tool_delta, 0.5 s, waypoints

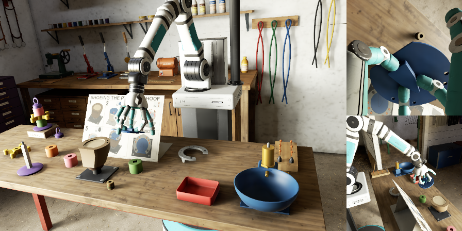R -197 399 993, -20 92 -33, -78 5 62, 36, tips 0 -26 132, 89 -29 145, 16 21 133, -16 21 133, -89 -29 145. Base. Camera 596, -3 33 94, 100 9 0

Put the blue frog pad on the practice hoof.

R545592501480470593485t500502499i500500500m495498497r506497497l499500500 B500500500
